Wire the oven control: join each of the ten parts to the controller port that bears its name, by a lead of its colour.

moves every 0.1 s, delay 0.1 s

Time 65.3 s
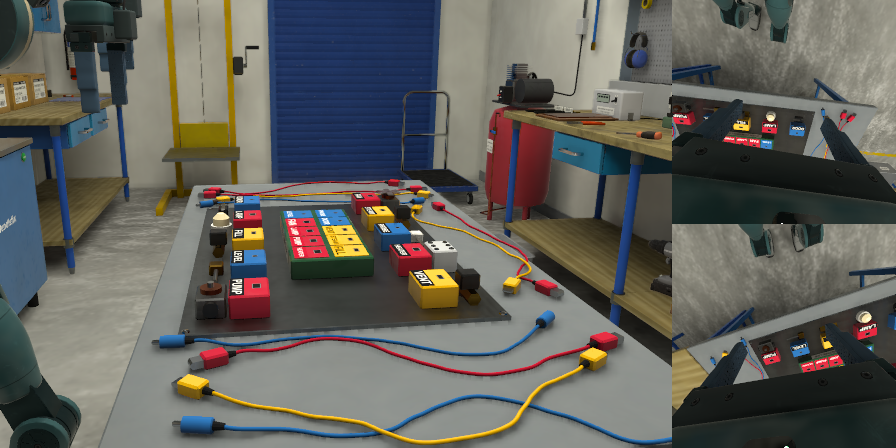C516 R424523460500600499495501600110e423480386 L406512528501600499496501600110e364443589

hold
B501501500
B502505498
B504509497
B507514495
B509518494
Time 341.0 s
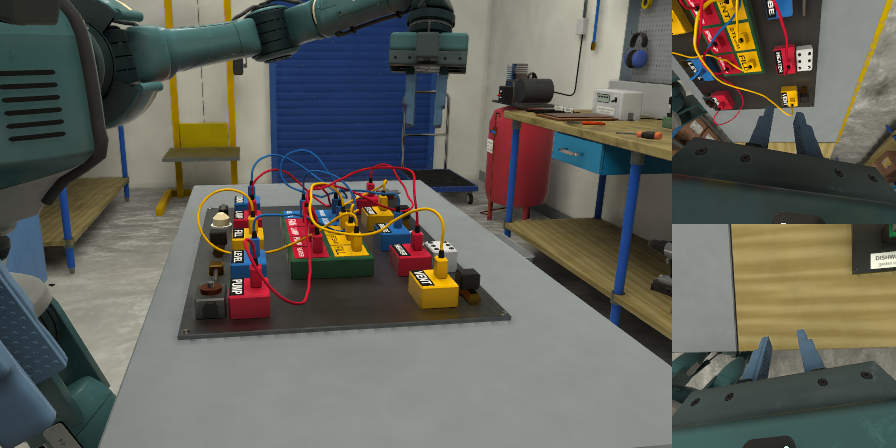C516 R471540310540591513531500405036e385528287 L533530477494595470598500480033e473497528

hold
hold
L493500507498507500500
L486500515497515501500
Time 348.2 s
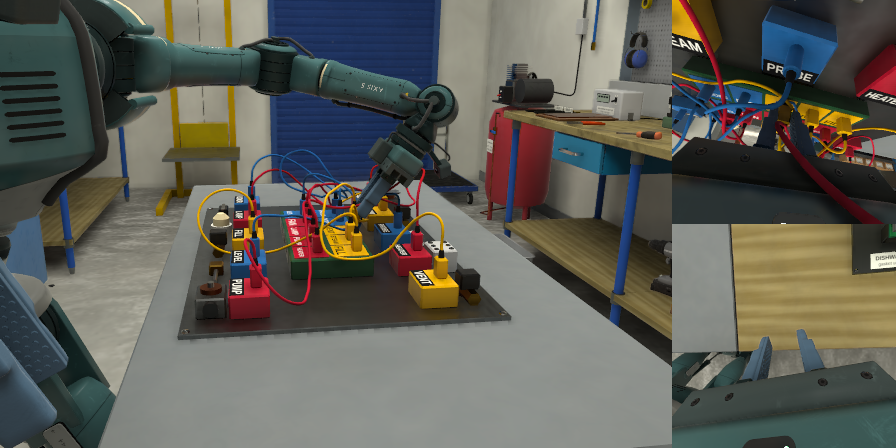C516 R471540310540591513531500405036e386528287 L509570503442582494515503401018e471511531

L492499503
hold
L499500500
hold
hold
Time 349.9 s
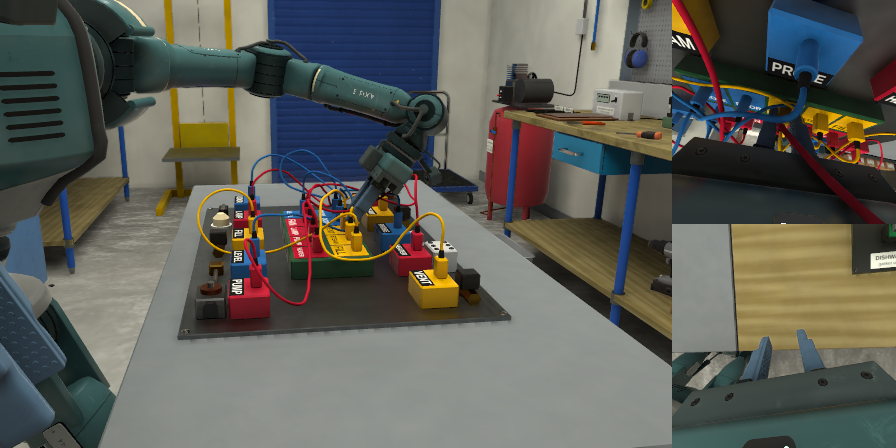C516 R470540310540591513531500405036e385528287 L507573504442581493515503401018e470513532

L500508501
L500512501
hold
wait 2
L500506501
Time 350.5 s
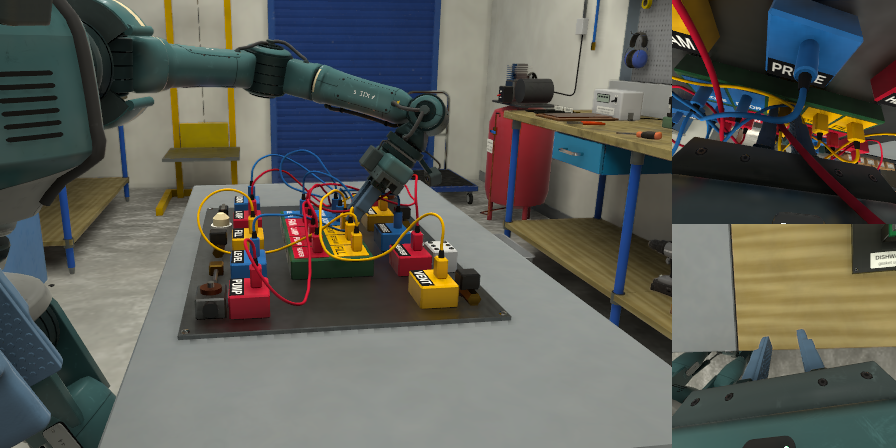C516 R470540309540591513531500405036e385528287 L507573504441581494515503401018e470513531

L500500501
L500499501
L500498501
hold
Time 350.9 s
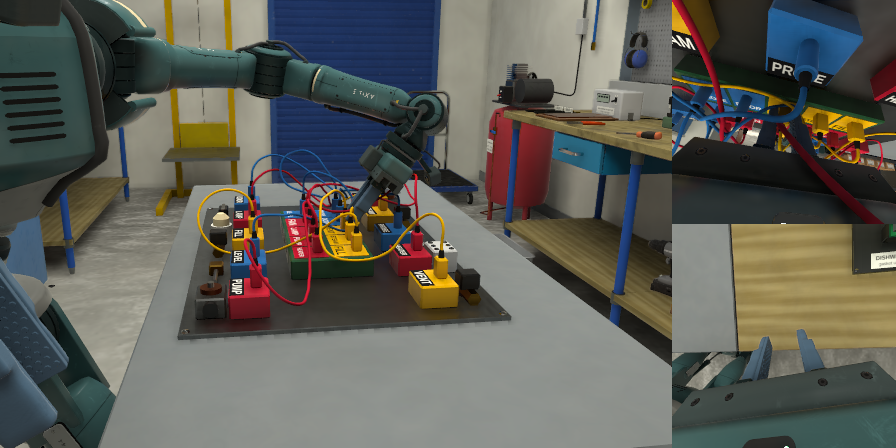C516 R471540310540591513531500405036e386528287 L507573504442581493515503401018e469513532

hold
L500498501501500500510
L500498501501500500507
hold
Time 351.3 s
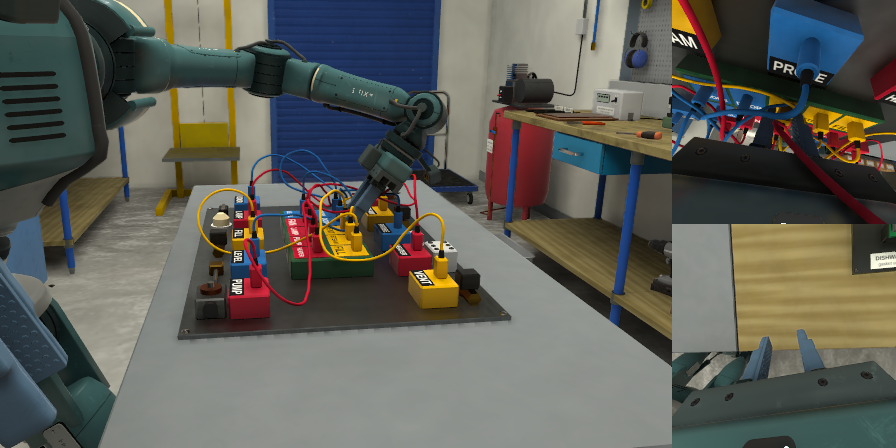C516 R471540310540591513531500405036e386528287 L507573504443582494515503401025e469512532

hold
L505494500
L514481501
Re499500500 L523469502e516482485
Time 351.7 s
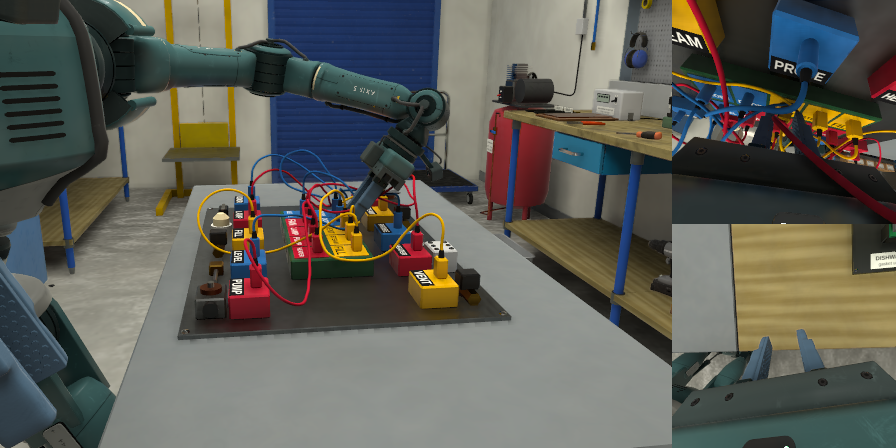C516 R471540310540591513531500405036e386528287 L510569504443582494515503401025e471511531

L528462502e521474479
L527462502e521471476
L522468502e517471476
L516477502e512477480
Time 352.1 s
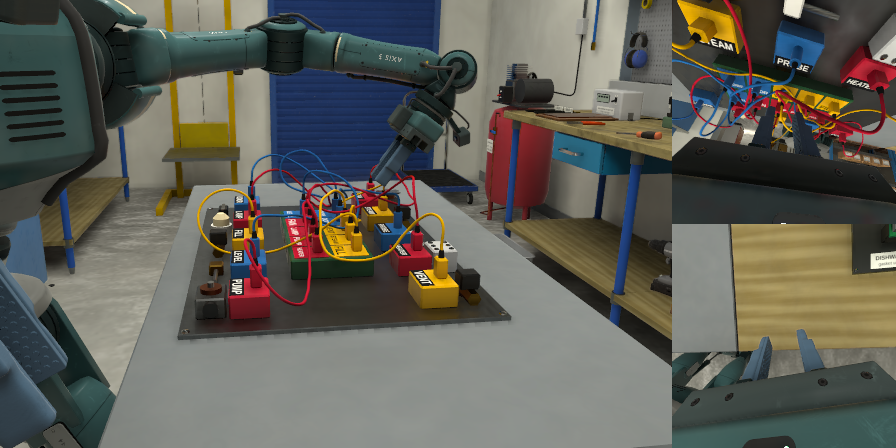C516 R471540310540591513531500405036e385528287 L521553505442582494515503401025e479499521

L507490501e507488489
L501499501500500500511
hold
hold
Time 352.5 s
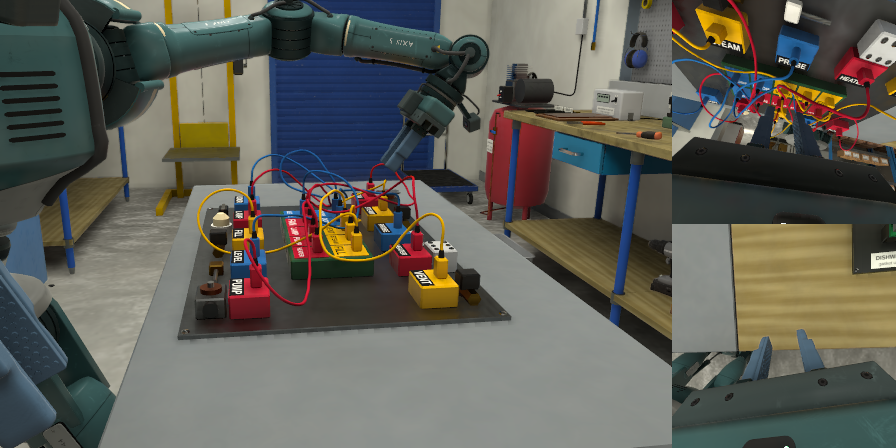C516 R471540310540591513531500405036e385528287 L523550506443582494515503401036e480496518

hold
hold
L500500500
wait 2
L502484500500500500540e501484493
L503467500500500501540e502468483
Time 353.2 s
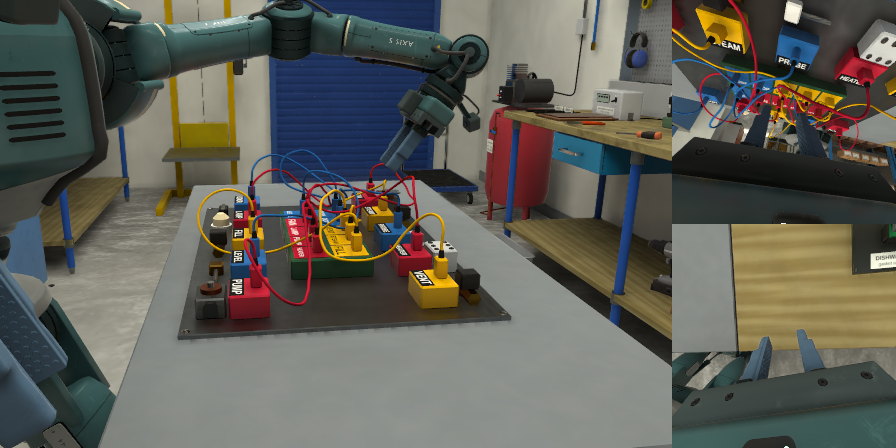C516 R471540310540591513531500405036e385528287 L523548506442581494515503401042e481493517

L504458500500500500539e502460476
L502468500e500470482
L501485500500500499500e499486492
hold
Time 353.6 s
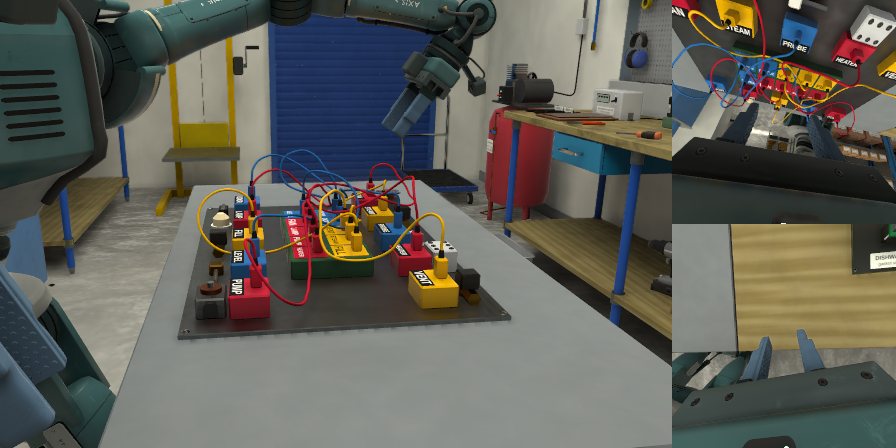C516 R470540310540591513531500405036e385528287 L524535506443582494515503401076e481481510

hold
hold
hold
hold
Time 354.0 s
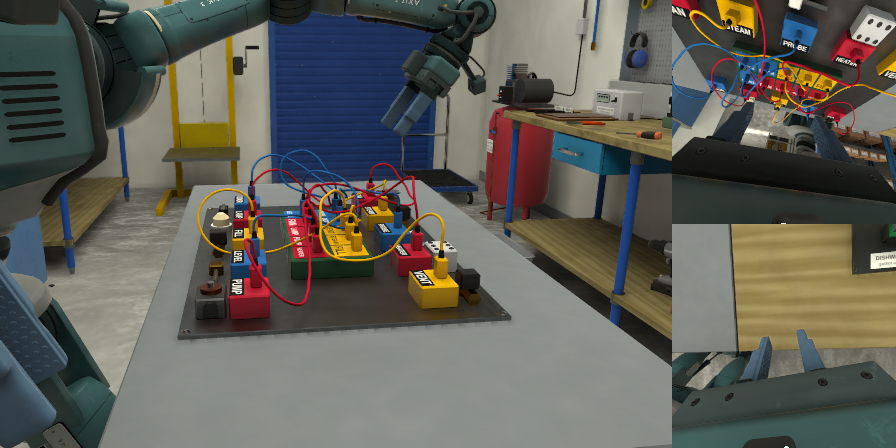C516 R471540310540591513531500405036e385528287 L524535506443582494515503401081e481481510

hold
hold
hold
hold
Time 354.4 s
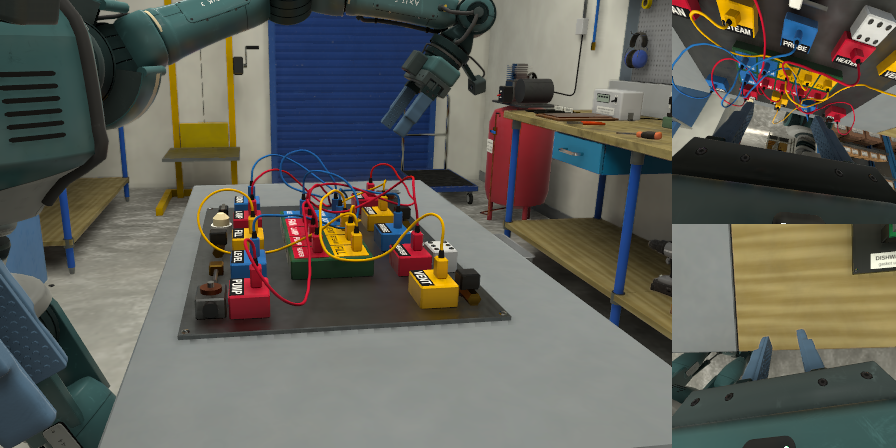C516 R471540310540591513531500405036e385528287 L524535506443582494515503401081e481481510

done
